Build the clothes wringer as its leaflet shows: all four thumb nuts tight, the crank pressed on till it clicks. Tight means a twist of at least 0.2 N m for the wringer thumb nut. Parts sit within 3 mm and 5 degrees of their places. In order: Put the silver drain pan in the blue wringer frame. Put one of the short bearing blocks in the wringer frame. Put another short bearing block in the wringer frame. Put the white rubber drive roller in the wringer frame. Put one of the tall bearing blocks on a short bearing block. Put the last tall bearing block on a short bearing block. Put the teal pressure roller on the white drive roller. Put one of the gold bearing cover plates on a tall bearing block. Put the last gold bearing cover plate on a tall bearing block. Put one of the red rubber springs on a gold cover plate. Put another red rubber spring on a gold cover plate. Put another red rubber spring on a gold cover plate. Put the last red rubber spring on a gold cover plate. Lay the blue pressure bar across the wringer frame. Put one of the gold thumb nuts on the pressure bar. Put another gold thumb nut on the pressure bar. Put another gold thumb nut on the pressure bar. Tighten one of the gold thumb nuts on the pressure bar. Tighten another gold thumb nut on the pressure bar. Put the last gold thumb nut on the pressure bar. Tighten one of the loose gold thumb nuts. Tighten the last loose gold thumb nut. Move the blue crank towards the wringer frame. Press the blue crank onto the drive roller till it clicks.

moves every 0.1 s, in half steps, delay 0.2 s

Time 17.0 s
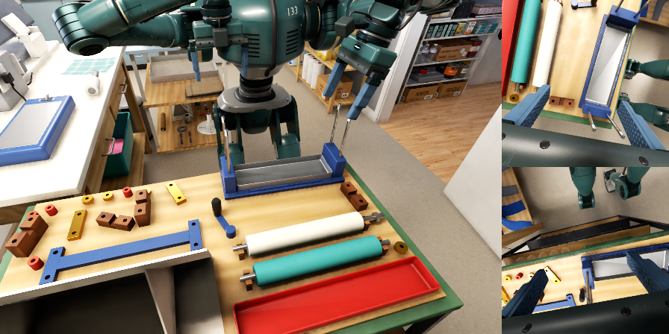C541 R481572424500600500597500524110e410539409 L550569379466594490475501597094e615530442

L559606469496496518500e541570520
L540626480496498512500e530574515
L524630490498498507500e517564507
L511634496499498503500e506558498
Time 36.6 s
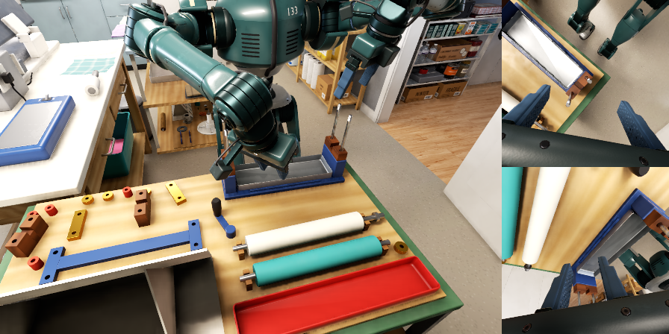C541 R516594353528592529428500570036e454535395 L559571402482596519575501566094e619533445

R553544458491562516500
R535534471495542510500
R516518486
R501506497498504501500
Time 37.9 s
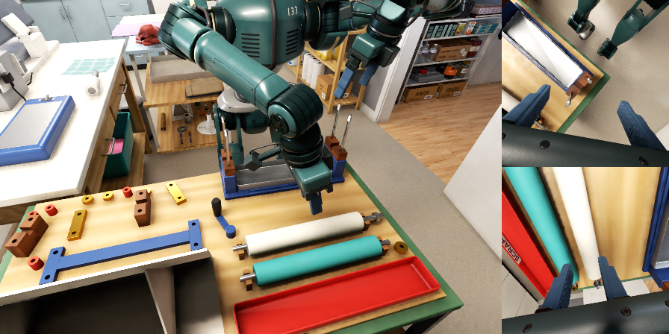C541 R530603342525597506476501597036e467537396 L559571402482596519575501566094e619533445

R499558503e493534492
R496586501
R497594499
R498584501
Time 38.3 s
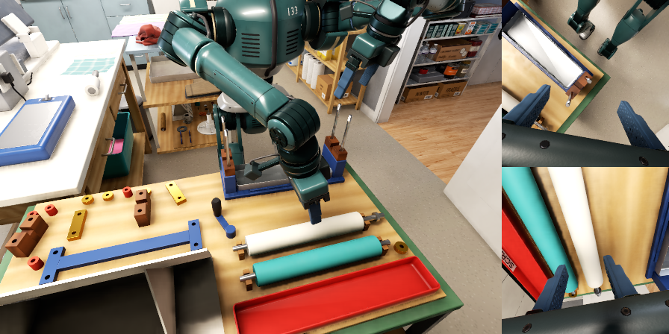C541 R530613343525597506475501597055e466543394 L559571402482596519575501566094e619533445

R500566500
R500546500
R500530500
R500514500
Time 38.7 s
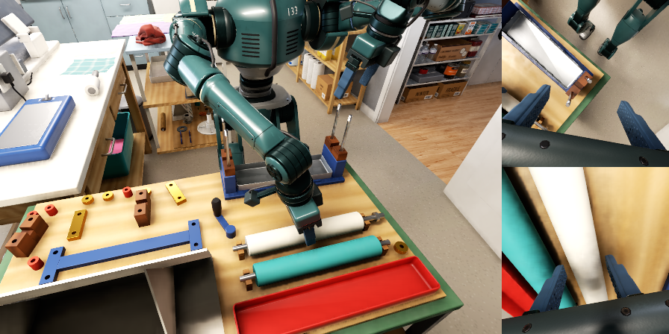C541 R530628343525597506476500597055e468552394 L559571402482596519575501566094e619533445

hold
R500500500
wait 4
R500498500
hold
hold
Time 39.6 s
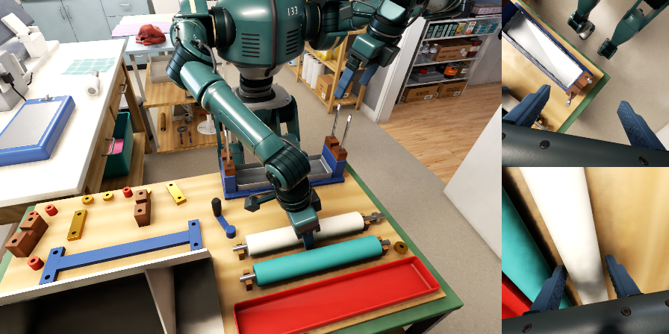C541 R530630343525597506476501597055e468553394 L559571402482596519575501566094e619533445

hold
R500500500500500500479
hold
hold
hold
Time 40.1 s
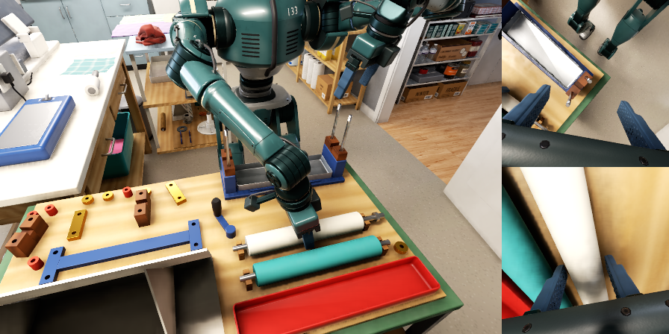C541 R530630343525597506476501597045e468553394 L559571402482596519575501566094e619533445

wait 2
R498482501
R499450504
R497412522
R491386554499502498500
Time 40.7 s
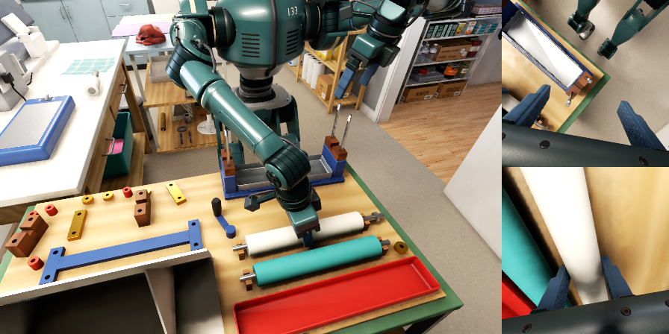C541 R529628343525597506476500597044e467550394 L559571402482596520575500566094e619533445

R484382577
R483384586502504499500
R484386590502504499500
R484388590502504499500
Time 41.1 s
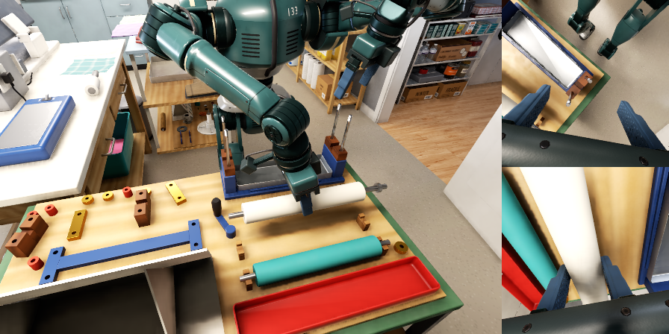C541 R527606355525597505477501597044e453529397 L559571402482596520575501566094e619533445

R486396581499504498500
R487412568
R493440547
R496472520502500499500
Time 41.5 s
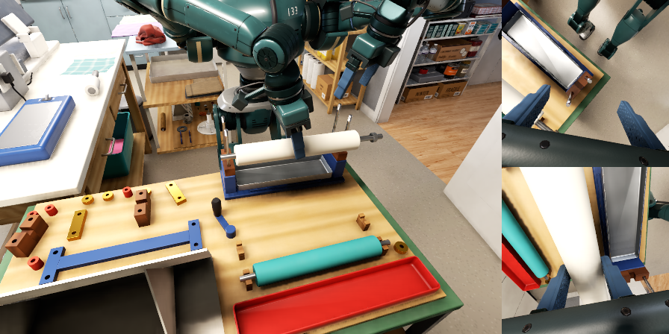C541 R523585373525597503481502598044e443513406 L559571402482596520575501566094e619533445

hold
hold
hold
R499494528
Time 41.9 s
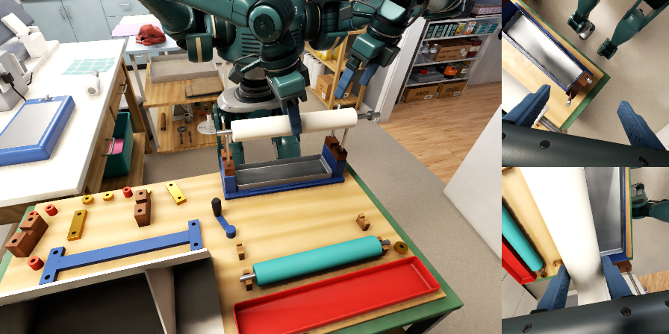C541 R522580377525597504481501598044e442512407 L559571402482596520575501566094e619533445

R496496556e486476520
R492510577e481474524
R491530577e485484518
R491554554
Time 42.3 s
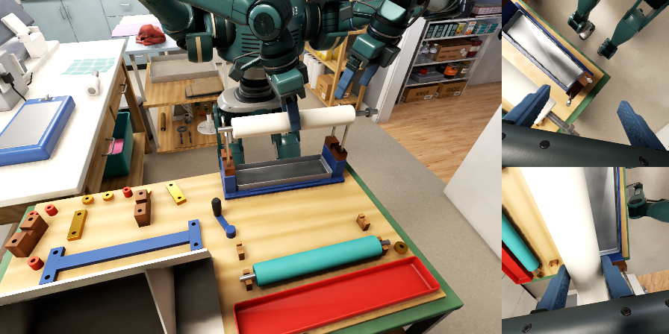C541 R522581384525597503481501598044e439508410 L559571402482596520575501566094e619533445

R496570527
R498576507
R499572503
R500566500
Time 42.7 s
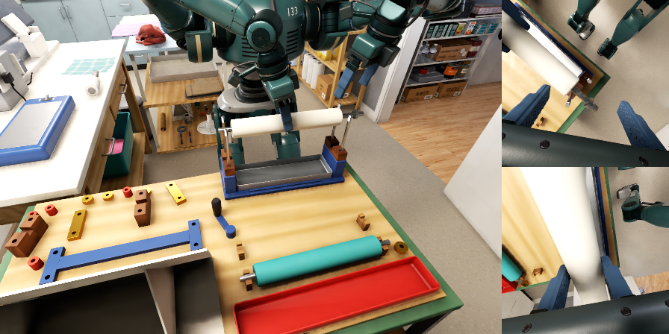C541 R521594394525597504481501598044e440510409 L559571402482596519575501566094e619533445

R500556500
R500538500
R498520501
R498510501
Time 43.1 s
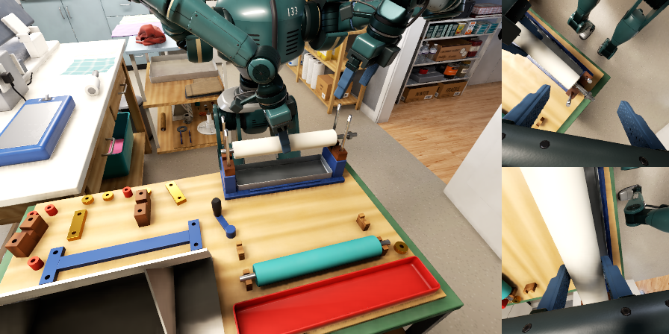C541 R521608394525597504480501598044e444514405 L559571402482596519575501566094e619533445

R498508501
R500512500
R500514500
R500508500
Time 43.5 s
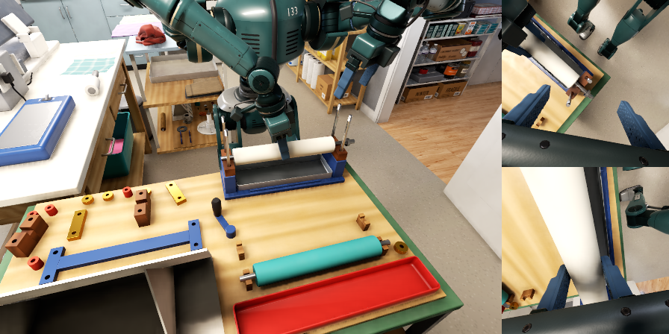C541 R520612394525597504481501598044e446516404 L559571402482596519575501566094e619533445

hold
hold
R500502500500500500540
R500502500500500500540
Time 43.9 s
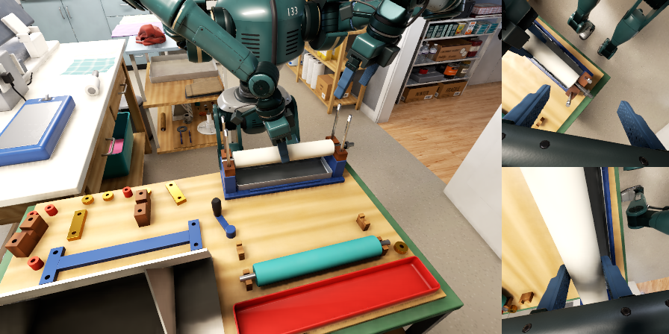C541 R521613394525597504481501598044e446516404 L559571402482596519575501566094e619533445

R500502500500500500540
R501502502500500500540
R499502503500500500532
R498500501
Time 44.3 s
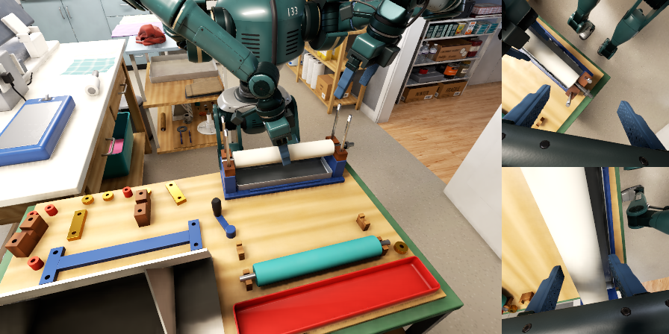C541 R521614394525597504481501598072e446516404 L559571402482596519575501566094e619533445

hold
hold
R500494500
R500468500
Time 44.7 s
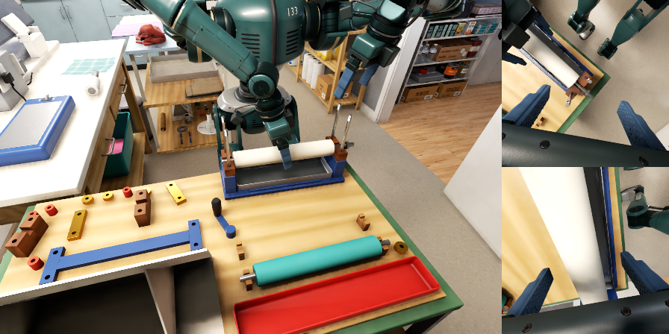C541 R521614394525597504481501598095e446516404 L559571402482596519575501566094e619533445

R497434499
R481404494501500497500
R460390488502500495500
R433394478502498493500
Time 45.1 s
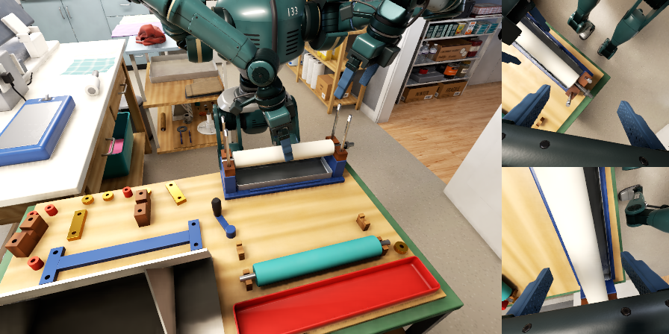C541 R519601393526597504481501598095e440512407 L559571402482596519575501566094e619533445

R414408470503498490500
R402424466504498488500
R394436462504498488500e390554538
R387470460502498489500e399574532
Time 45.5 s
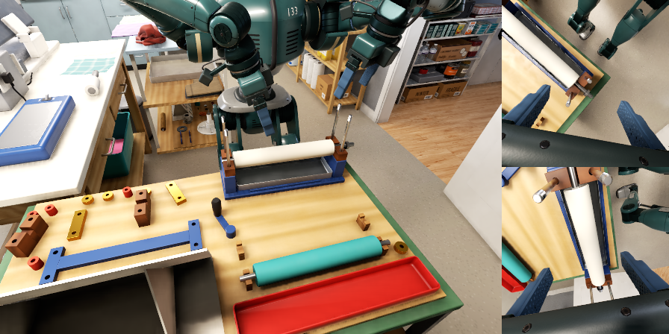C541 R502581387533594506480501598095e417513417 L559571402482596519575501566094e619533445

R382508458502498489500e409586531
R387546460502498489500e428584529
R394572462503498490500e441586526
R399584465503498490500
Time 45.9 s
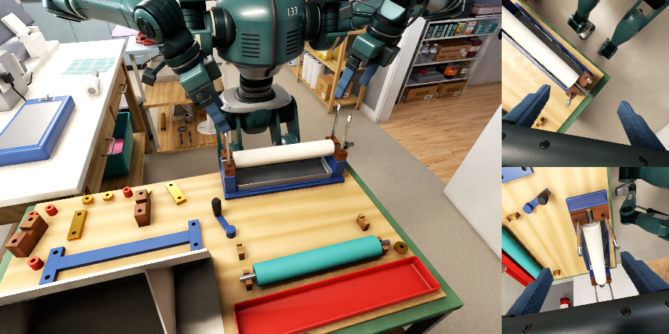C541 R478580379541591508478501598095e398530424 L559571402482596519575501566094e619533445

R401586464503498490500
R402584466503498490500
R404582465503500490500
R402584466501500491500
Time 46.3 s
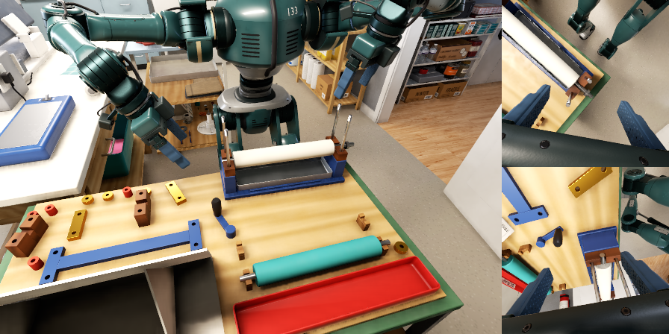C541 R457597372548587511477500597095e390544429 L559571402482596519575501566094e619533445

R406580467501498491500
R418568471502498493500
R440550478500500494500
R468528488
